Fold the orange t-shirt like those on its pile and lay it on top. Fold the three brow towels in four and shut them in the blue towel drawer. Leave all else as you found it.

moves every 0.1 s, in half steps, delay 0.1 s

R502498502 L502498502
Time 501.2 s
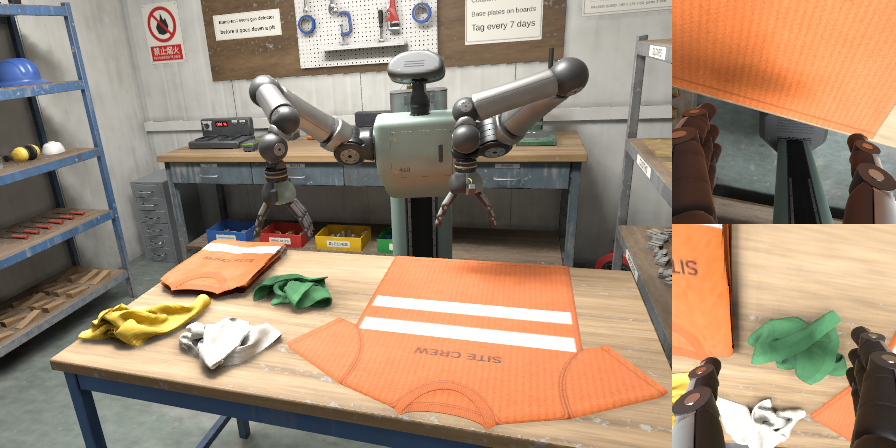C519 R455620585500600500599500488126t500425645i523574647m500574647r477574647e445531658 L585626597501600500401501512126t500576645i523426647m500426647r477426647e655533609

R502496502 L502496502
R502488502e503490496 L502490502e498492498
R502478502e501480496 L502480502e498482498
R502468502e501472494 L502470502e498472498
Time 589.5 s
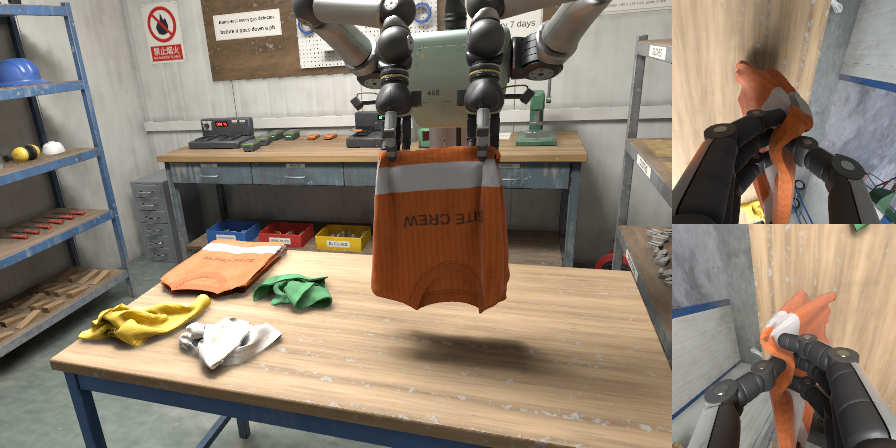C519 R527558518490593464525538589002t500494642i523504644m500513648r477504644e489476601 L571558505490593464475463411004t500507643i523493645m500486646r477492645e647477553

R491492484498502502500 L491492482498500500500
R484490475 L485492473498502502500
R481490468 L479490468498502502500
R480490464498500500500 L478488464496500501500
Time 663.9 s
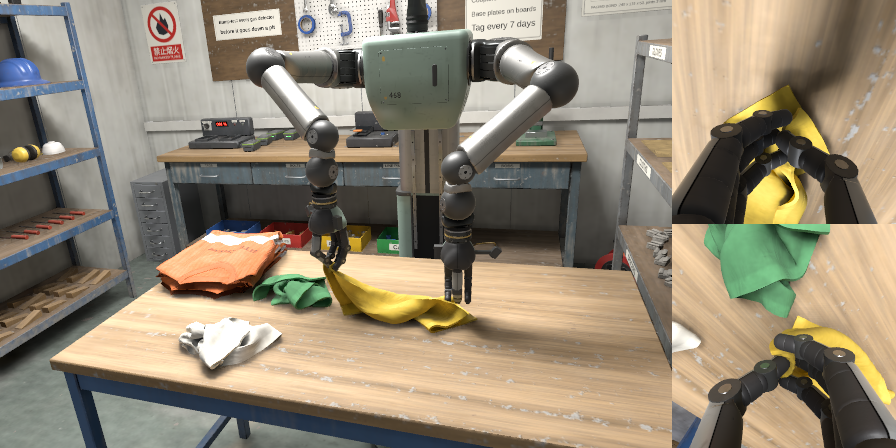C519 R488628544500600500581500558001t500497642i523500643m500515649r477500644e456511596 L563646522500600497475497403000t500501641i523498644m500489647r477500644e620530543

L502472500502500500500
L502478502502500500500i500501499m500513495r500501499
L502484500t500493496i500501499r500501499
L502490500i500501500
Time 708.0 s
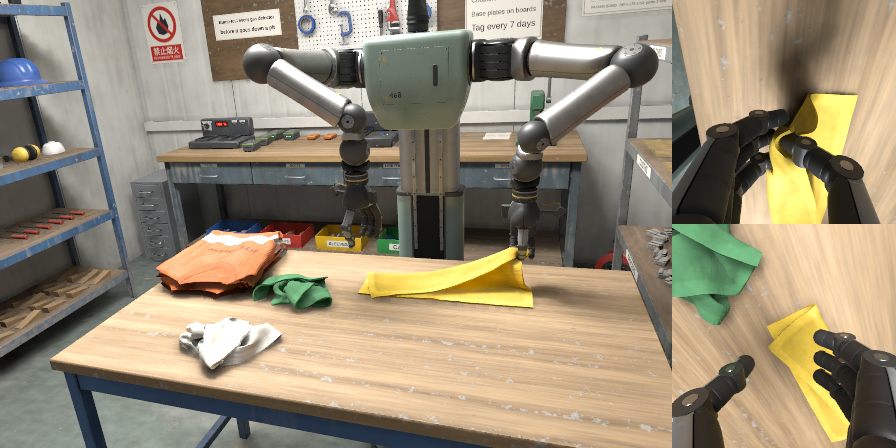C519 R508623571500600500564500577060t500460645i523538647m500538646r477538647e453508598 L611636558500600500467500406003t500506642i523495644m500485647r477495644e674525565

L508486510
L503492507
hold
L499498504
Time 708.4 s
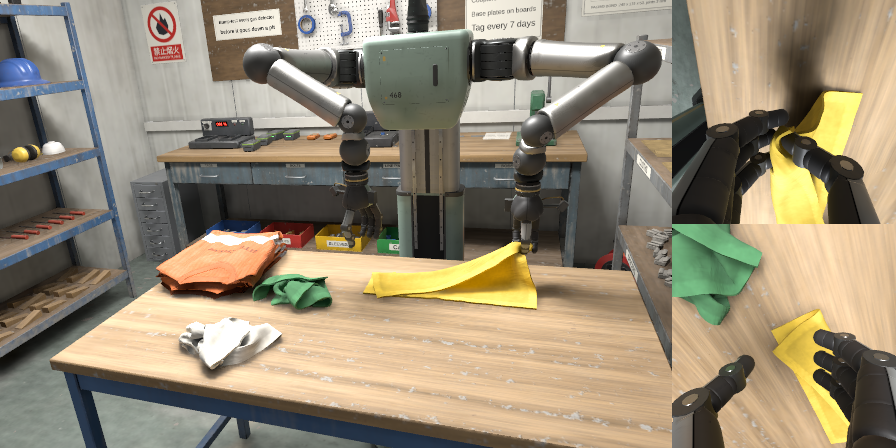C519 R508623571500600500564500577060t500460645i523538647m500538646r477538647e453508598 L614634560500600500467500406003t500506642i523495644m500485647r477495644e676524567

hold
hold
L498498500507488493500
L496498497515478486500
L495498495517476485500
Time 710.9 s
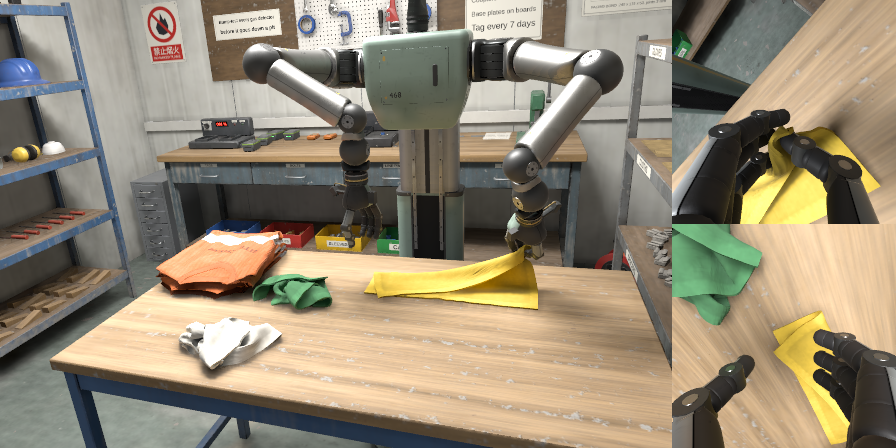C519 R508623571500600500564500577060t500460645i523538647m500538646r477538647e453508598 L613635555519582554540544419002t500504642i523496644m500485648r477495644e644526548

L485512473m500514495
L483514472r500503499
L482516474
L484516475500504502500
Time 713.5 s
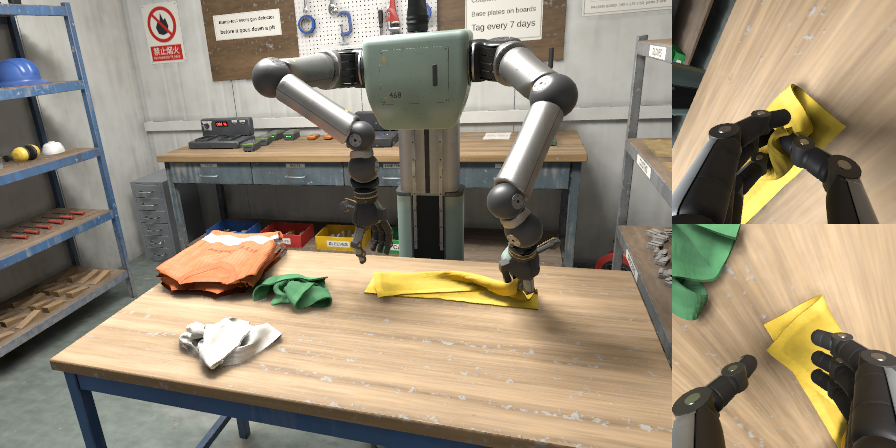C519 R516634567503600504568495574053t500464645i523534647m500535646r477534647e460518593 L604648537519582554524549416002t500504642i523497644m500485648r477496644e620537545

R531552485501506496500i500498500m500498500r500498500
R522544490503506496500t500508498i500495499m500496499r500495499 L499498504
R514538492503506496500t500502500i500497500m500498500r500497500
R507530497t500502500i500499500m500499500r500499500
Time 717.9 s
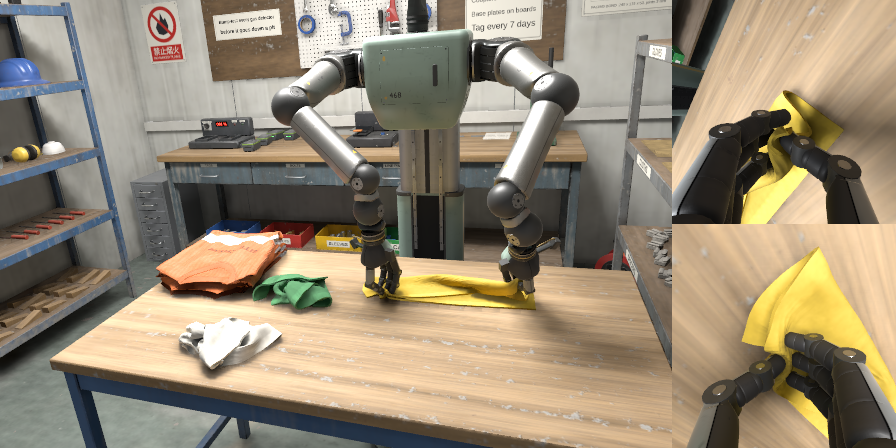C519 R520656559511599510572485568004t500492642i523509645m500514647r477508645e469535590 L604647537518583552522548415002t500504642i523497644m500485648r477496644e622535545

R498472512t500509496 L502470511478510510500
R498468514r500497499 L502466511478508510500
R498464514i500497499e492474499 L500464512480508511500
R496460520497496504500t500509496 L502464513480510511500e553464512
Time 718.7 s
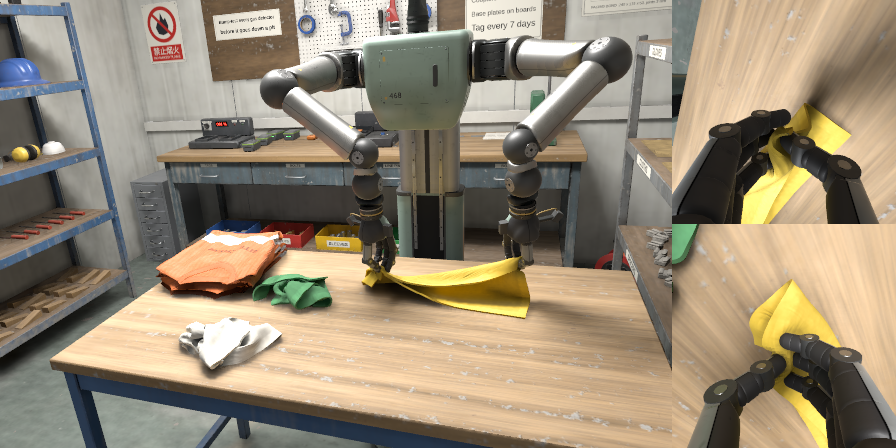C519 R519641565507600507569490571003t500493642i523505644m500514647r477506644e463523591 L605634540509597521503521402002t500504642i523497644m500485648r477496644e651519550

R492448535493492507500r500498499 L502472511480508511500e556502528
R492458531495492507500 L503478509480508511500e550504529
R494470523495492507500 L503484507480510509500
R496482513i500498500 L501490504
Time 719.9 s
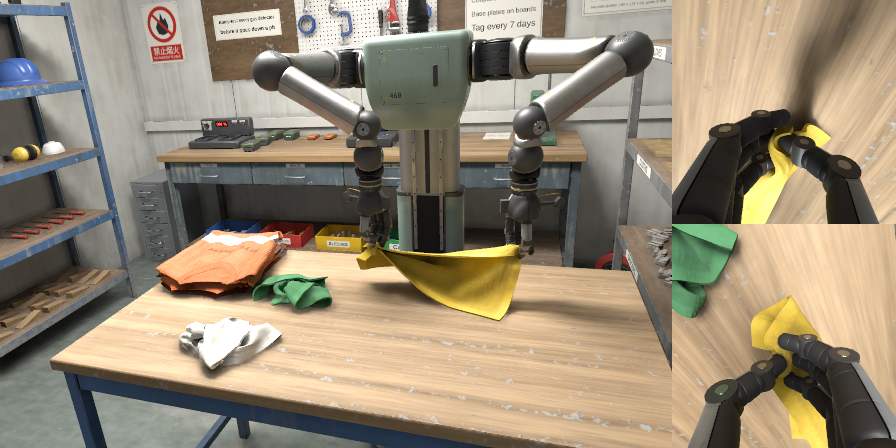C519 R517628574500600500564500577003t500494642i523504644m500514647r477505644e459513593 L605628542500600500492500400002t500505642i523497644m500485648r477496644e666518559

hold
hold
hold
hold
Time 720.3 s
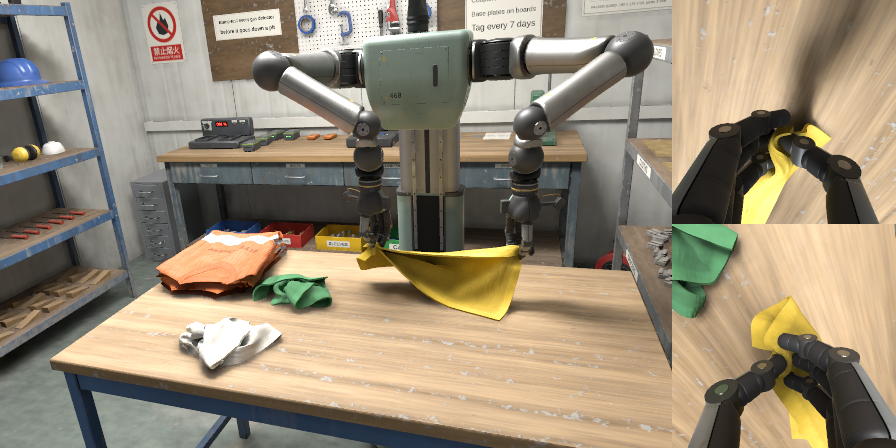C519 R517628573500600500564500577003t500494642i523504644m500514647r477505644e459513593 L606628542500600500492500400002t500505642i523497644m500485648r477496644e666518559

hold
hold
R503500509498496500500 L508506522
R506500513498494500500 L515516543
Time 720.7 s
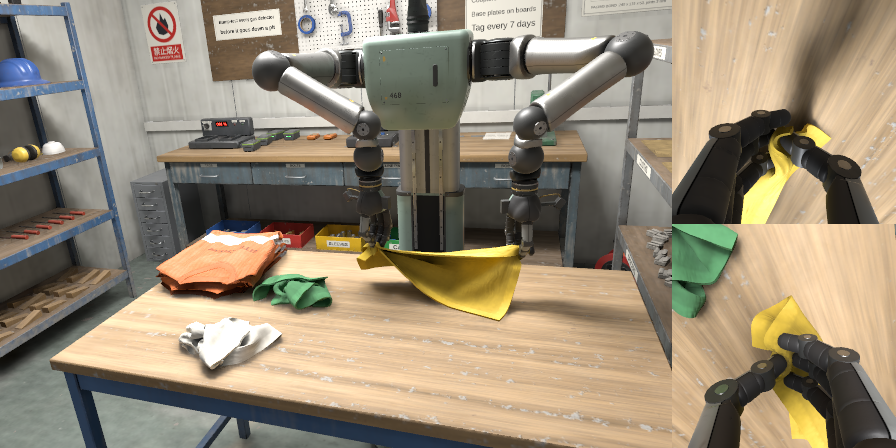C519 R517628573500600500564500577003t500494642i523504644m500514647r477505644e459513593 L606628542500600500492500400002t500505642i523497644m500485648r477496644e666518559

R509500518500494500500 L522524559
R513500521500494500500 L525526565
R514502523500492500500 L525528565
R514504525500492500500 L521528561e528528523
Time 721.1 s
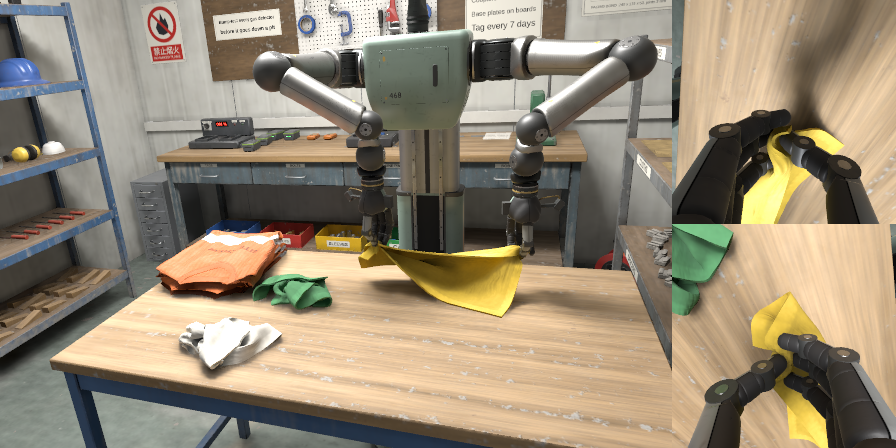C519 R519628577500600500560500580003t500494642i523504644m500514647r477505644e460514593 L610633553500600500492500400002t500505642i523497644m500485648r477496644e671522563

R516504525500494500500 L520530557493506503500
R516504525500494500500 L517528550487510504500
R515502527500494500500r500498500e518502491 L516528548483512505500
R514502525500494500500 L516530548483512505500e535526545
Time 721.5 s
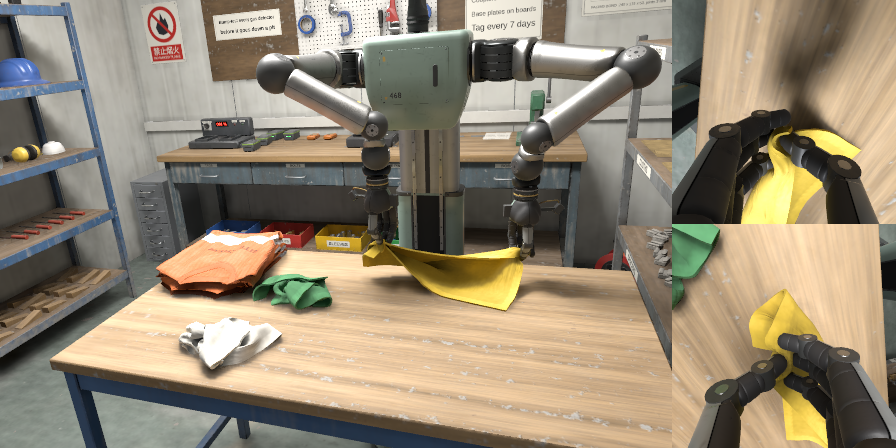C519 R522629581500600500556500583003t500494642i523503644m500514647r477505644e462515592 L614639565498600495489495401002t500505642i523497644m500485648r477496644e678527569

R512502523500492500500 L515528543483512505500e537526552
R511502520500492500500r500497499 L511526539483512505500e537522553
R509502516500494500500 L510522532481512505500e535514553
R506502513500494500500 L510514524483510503500e530506546
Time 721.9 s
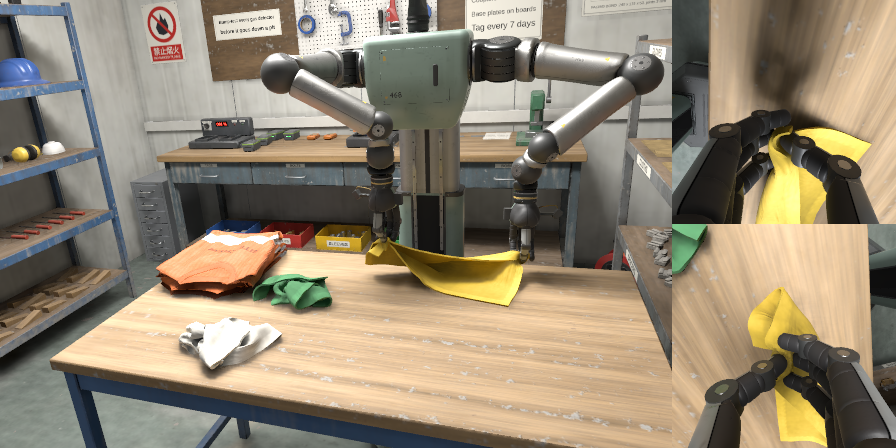C519 R525630586500600500551500586003t500494642i523503644m500514647r477505644e465515590 L617646574494598483480482404002t500505642i523497644m500485648r477496644e686533579

R503500509 L506506513489506502500
hold
hold
hold
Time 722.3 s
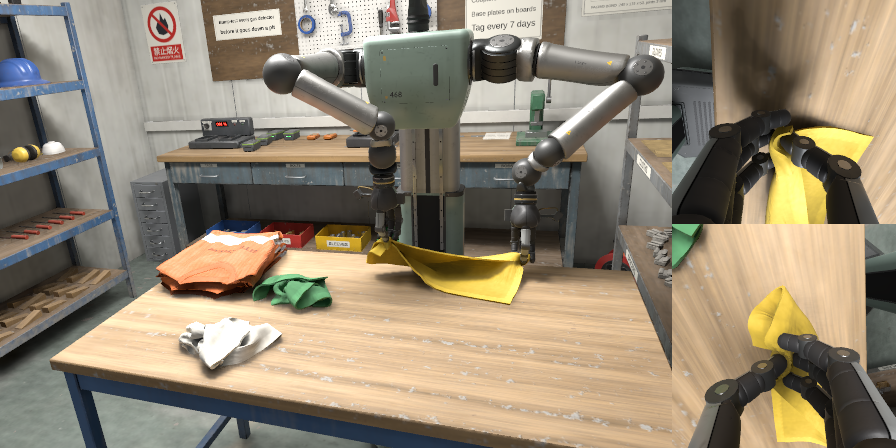C519 R527630587500600500549500587003t500494642i523503644m500514647r477504644e466515590 L619648577492597476476474406002t500505642i523497644m500485648r477496644e690533586

hold
hold
L497498504
hold
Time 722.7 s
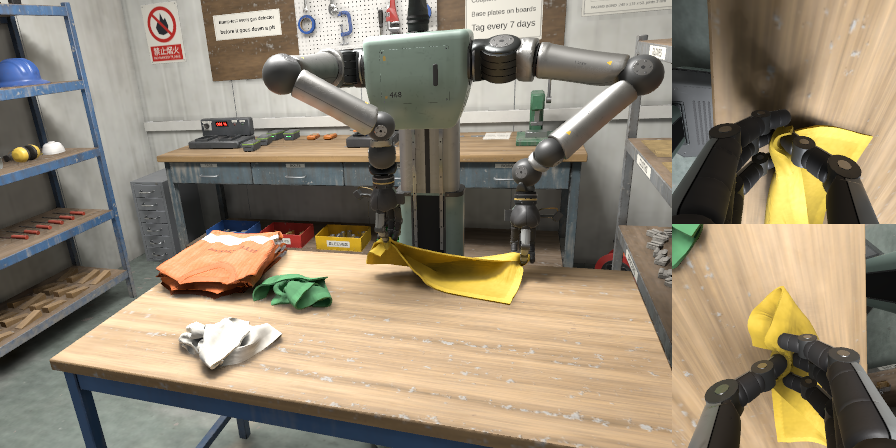C519 R526630587500600500549500587003t500494642i523503644m500514647r477504644e466515590 L618648577492597476476474406002t500505642i523497644m500485648r477496644e690533586

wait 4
Rt500509496i500499500m500488496r500499499
Rt500503498i500503501m500492497r500502500
Rt500495502i500507503m500496499r500506502
Rt500491502i500509502m500498499r500508502
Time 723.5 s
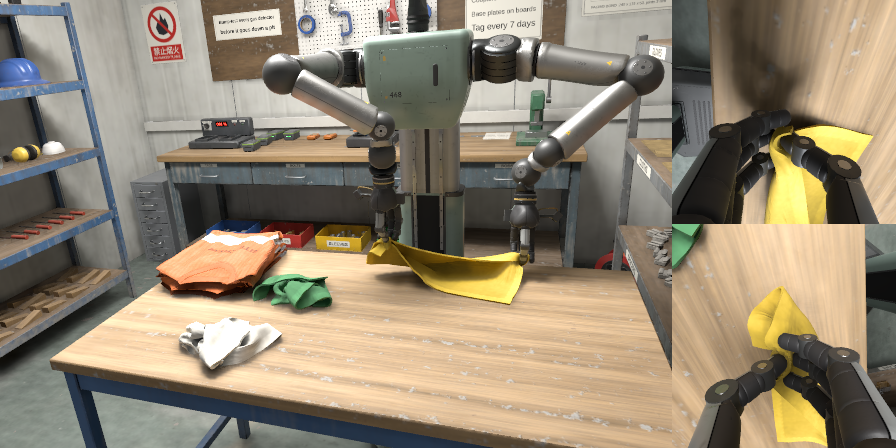C519 R526630587500600500549500587003t500494643i523504644m500515647r477506644e466515590 L618648577491597476476474406002t500505642i523497644m500485648r477496644e690534586

Rt500491502i500508502r500508502
Rt500493502r500505501
Ri500503501m500501500r500503501
Rt500495500i500505500m500505500r500505500
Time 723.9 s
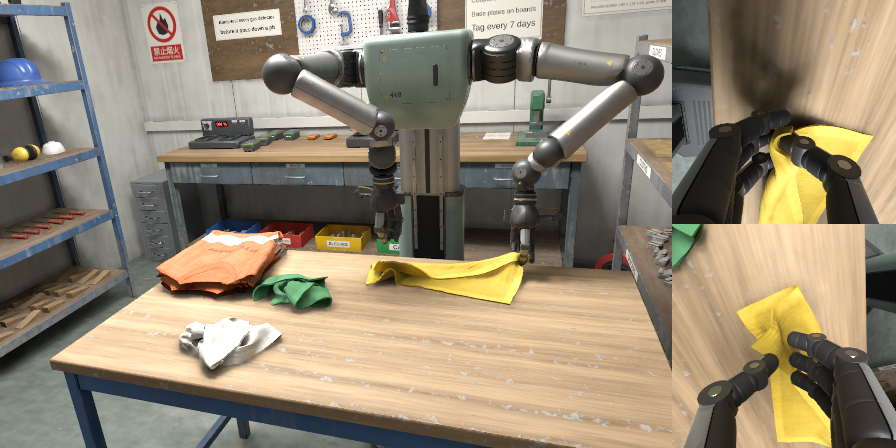C519 R526630587500600500549500587010t500485645i523513646m500513646r477513646e466515590 L618648577491597476476474406002t500505642i523497644m500485648r477496644e690533586

Rt500496500i500505500
hold
hold
hold
Rt500497500i500502500m500503500r500502500
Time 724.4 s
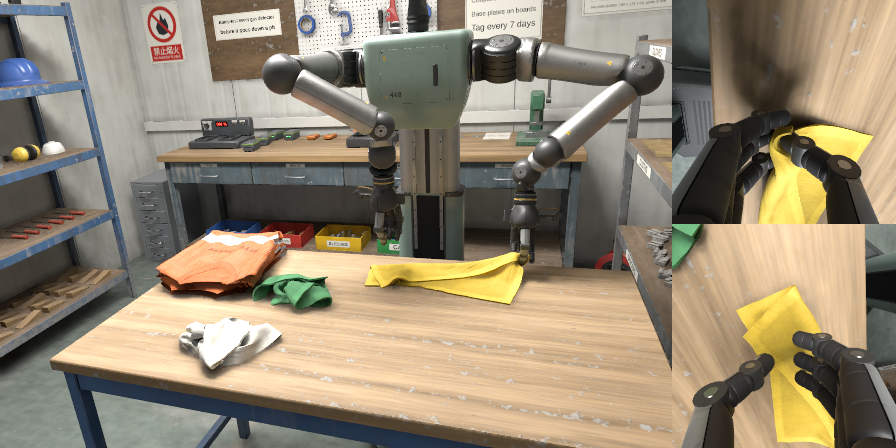C519 R526630587500600500549500587019t500481645i523518647m500518646r477518646e466515590 L618648577491597476476474406002t500505642i523497644m500485648r477496644e690533586

Rt500495500i500505500m500505500r500505500
Rm500505500
hold
hold
hold
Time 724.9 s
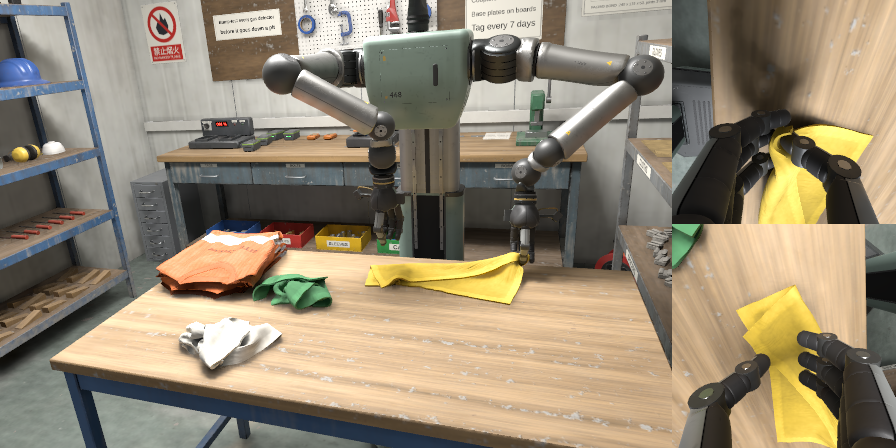C519 R526630587500600500549500587029t500476645i523523647m500523647r477523646e466515590 L618648577491597476476474406002t500505642i523497644m500485648r477496644e690533586

Rt500497500i500502500m500502500r500502500
Rt500494500i500505500m500505500r500505500
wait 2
Rr500502500
hold
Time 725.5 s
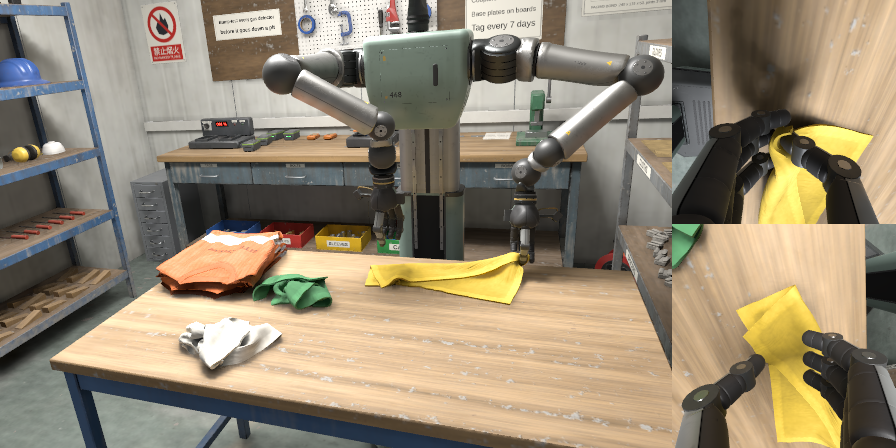C519 R526630587500600500549500587039t500470645i523527647m500528647r477527646e466515590 L618648577491597476476474406002t500505642i523497644m500485648r477496644e690534586

Rt500498500i500502500m500502500r500502500
Rt500495500i500505500m500505500r500505500
Ri500505500m500505500
hold
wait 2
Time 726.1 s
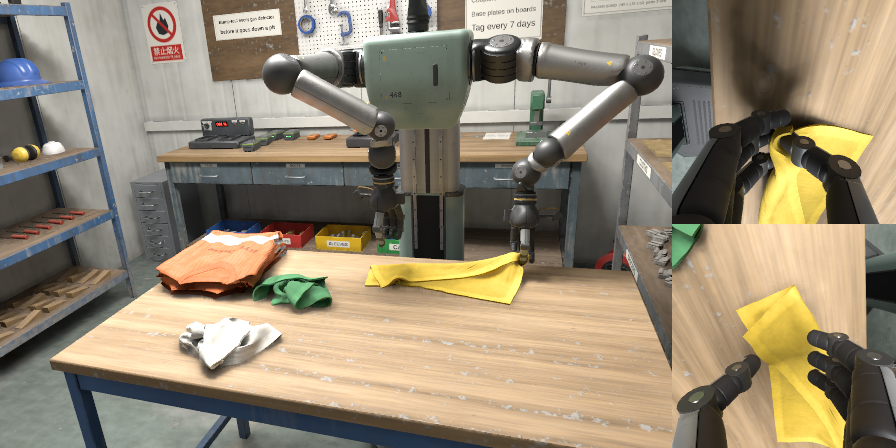C519 R526630587500600500549500587049t500466645i523532647m500533647r477532646e466515590 L618648577491597476476474406002t500505642i523497644m500485648r477496644e690534586

R497492504t500498500i500502500m500502500r500502500
R491478504
R485466503t500498500i500502500m500502500r500502500
R483462503t500497500i500503500m500503500r500503500
R485460503m500502500
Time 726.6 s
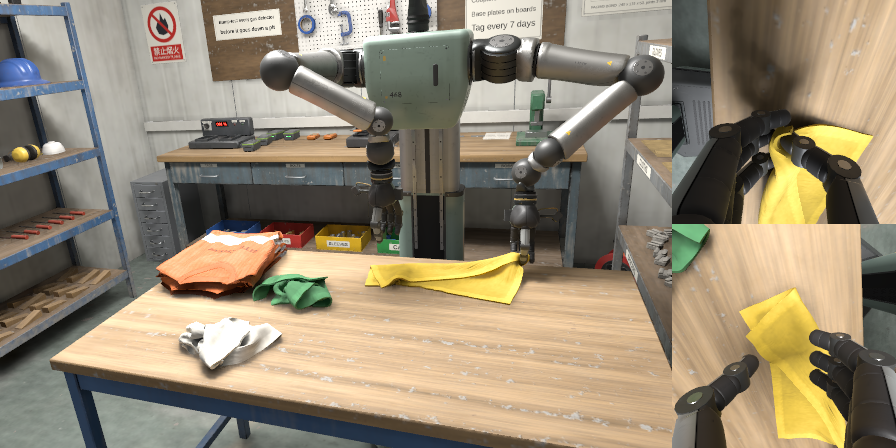C519 R525626588500600500549500587052t500465645i523534647m500534647r477534646e464512591 L618648577491597476476474406002t500505642i523497644m500485648r477496644e690533586

R485460503t500496500i500504500m500503500r500504500
R487468504 L500498502
R493482503i500502500m500502500r500502500
R498494502
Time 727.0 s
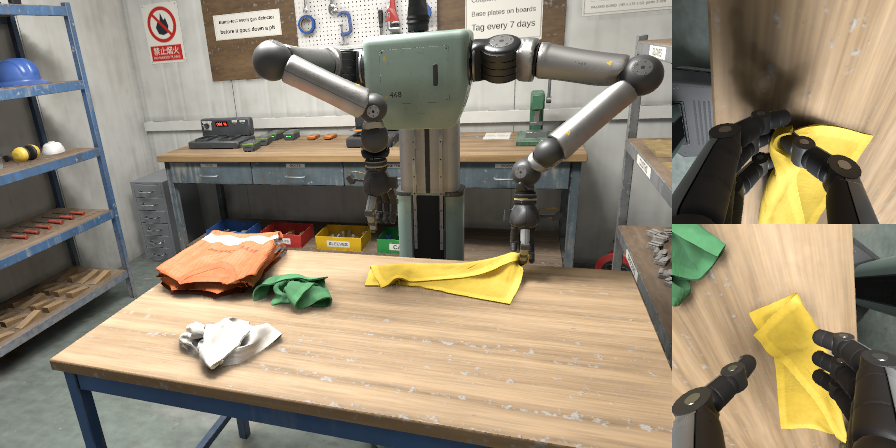C519 R522618588500600500549500587057t500462645i523537647m500537647r477537646e460506594 L618648577492597476476474406002t500505642i523497644m500485648r477496644e690533586

hold
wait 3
R498500502
hold
hold
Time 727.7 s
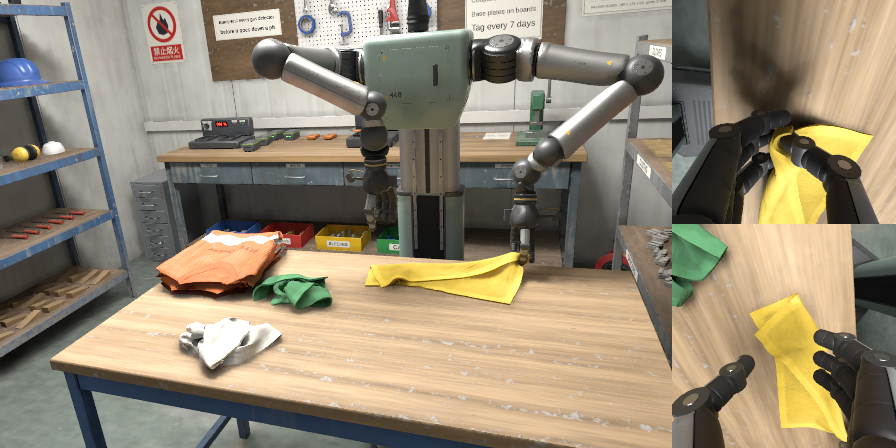C519 R522618587500600500549500587059t500461645i523538647m500537646r477538646e460506594 L618648577491597476476474406002t500505642i523497644m500485648r477496644e690533586

hold
L509498497
L518498491
L527498487
L531498485
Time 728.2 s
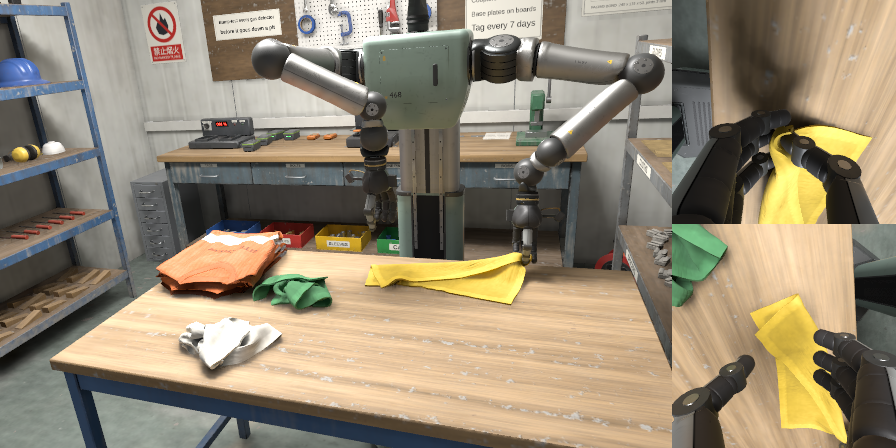C519 R522618587500600500549500587059t500461645i523538647m500537646r477538646e460506594 L620648575492597476476474406002t500505642i523497644m500485648r477496644e691532587

L533498484
L532498481
L527498485
L520498491
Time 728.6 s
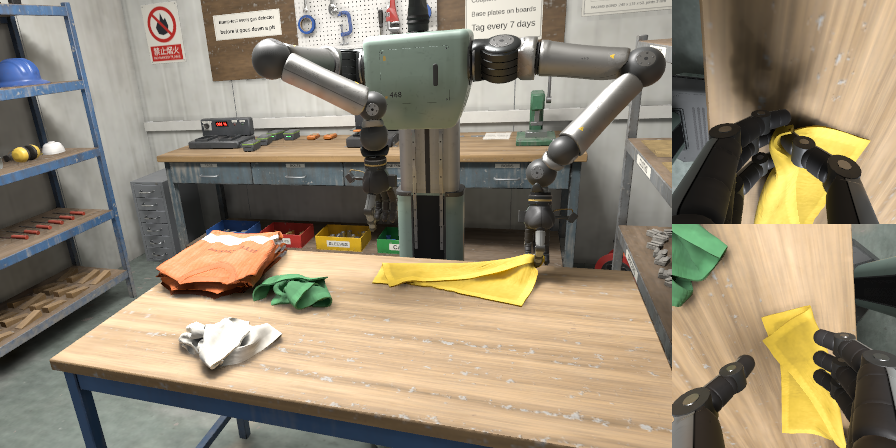C519 R522618588500600500549500587059t500461645i523538647m500537646r477538646e460506594 L627648571491597476476474406002t500505642i523497644m500485648r477496644e694529593

L509498496
hold
L500498502
hold
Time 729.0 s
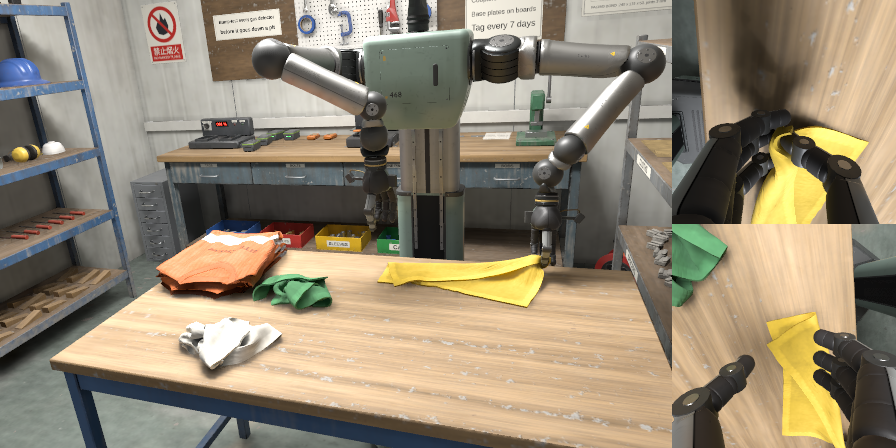C519 R522618587500600500549500587059t500461645i523538647m500537646r477538646e460506594 L630648570491597476476474406002t500505642i523497644m500485648r477496644e695528595

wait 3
Rt500497501i500506501m500504501r500506501
Rt500487503i500524501m500513503r500525501
Rt500475502i500539498m500526502r500548494
Rt500471500i500555483m500531499r500548489
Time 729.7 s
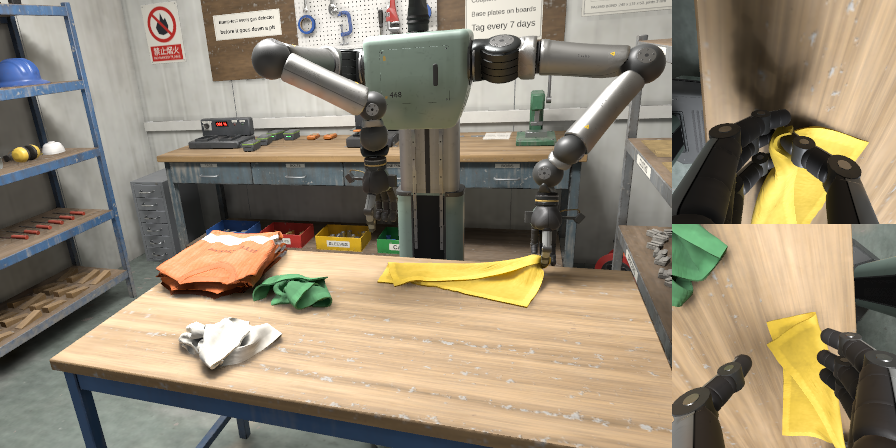C519 R522618587500600500549500587073t500454647i523551649m500545649r477552648e460506594 L630648570491597476476474406002t500505642i523497644m500485648r477496644e696528595

Rt500474497i500537486m500524497r500539483
Rt500483497i500522488r500520488
Ri500510493r500513490
Ri500507495
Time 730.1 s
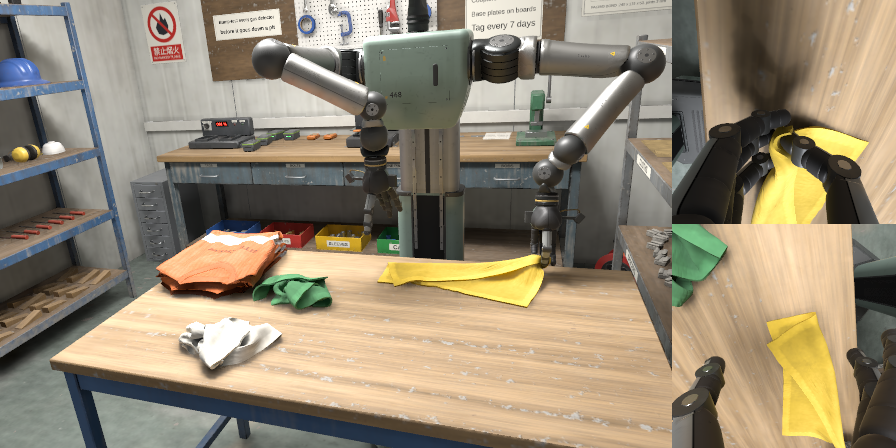C519 R522618587500600500549500587126t500427646i523596635m500573647r477597633e460506594 L630648570491597476476474406002t500505642i523497644m500485648r477496644e696528595

Rt500499499i500506495m500499500
R497502504500498500500t500501500m500497501 Lt500493497i500500501m500513496r500501500
R498504502500496500500t500506502i500499501m500490503r500498502 L499498504t500499499i500497501m500509497r500497501
R500508502500496500500t500502500i500501499m500498500r500501500 Lt500509502i500491502m500503498r500491502
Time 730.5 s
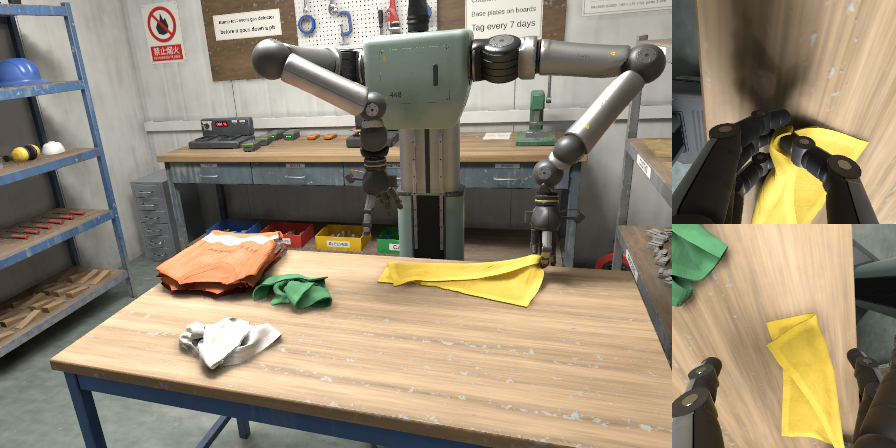C519 R521618588500600500548500588126t500426645i523602630m500572647r477602629e460506594 L630648570491597476476474406002t500505642i523497644m500485648r477496644e696528595

R500510502500494500500t500504500m500498499 L499498504t500507502i500494502m500506498r500494502
R500510502500494500500t500503499m500499498 L499498504t500510503i500491502m500502499r500492502
R500512502500494500500t500503499m500498499 L501498506t500507502i500496501m500502499r500497501
R500514502t500503499m500496499 Lt500510501i500494500m500497499r500495500
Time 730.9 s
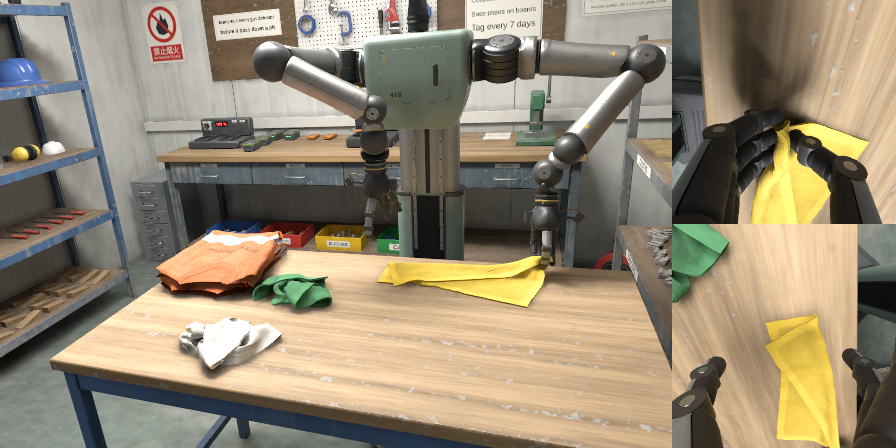C519 R522621587500600501544499590119t500430645i523602629m500567647r477603629e460508594 L630648570491597476476474406007t500513645i523489646m500488647r477488646e696528595

R500514502500496498500t500504500m500496500 L499496506t500502500i500499500m500499500r500499500
R500516502500494498500t500504500m500495500 Lt500502500i500497500m500496501r500497500
R500518502500494500500t500504500m500496500 L499498504
R500518502500494500500m500495500 Lt500503499i500495500m500495500r500495500
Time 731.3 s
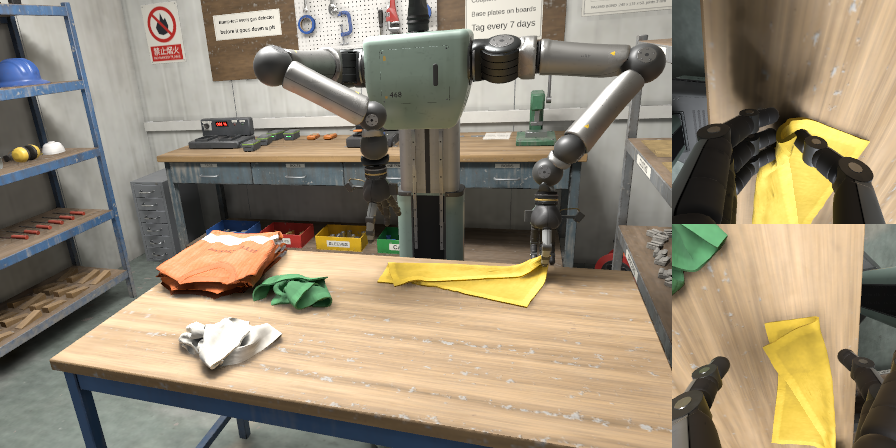C519 R522624587501600501541499591109t500435645i523603629m500562647r477603629e460510593 L630647571491597476476474406014t500518645i523485646m500486647r477485646e696527596

R500518500500494500500t500503500m500496500e511510494 L501496504t500507500i500493500m500492500r500492500
R502518500500494500500t500503500m500495500e509508494 L502488502t500510500i500490500m500490500r500490500
R502518502500494500500t500504500m500495500e507514495 L500478500t500510500i500490500m500490500r500490500
R500520502498496500500t500506500m500495500e507514495 L501466496
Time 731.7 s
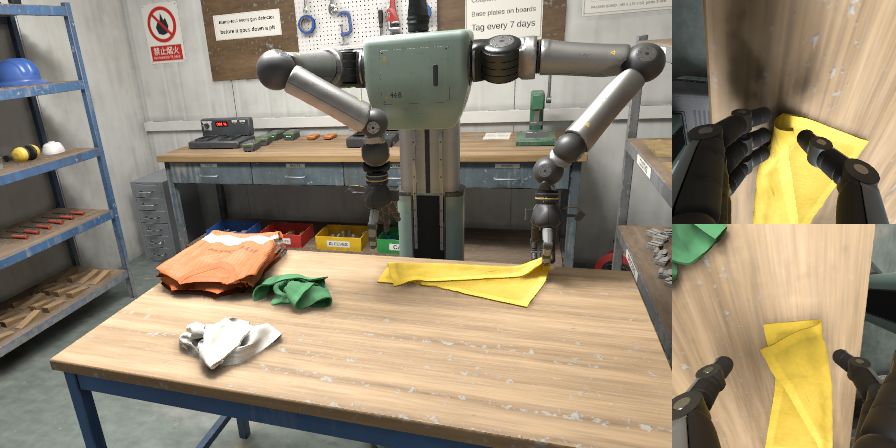C519 R522628587500600501537499593101t500438645i523603629m500557646r477603629e462513592 L630646571491597476476474406029t500524645i523477646m500477647r477477647e696527597

R500520502500496500500t500504499m500495500 L501458494
R500520500500494500500t500506499m500495500 L499460492
R500522502500494498500t500508500m500495500 L498468489
R500520500500494498500t500505500m500498500 L491480484505506497500
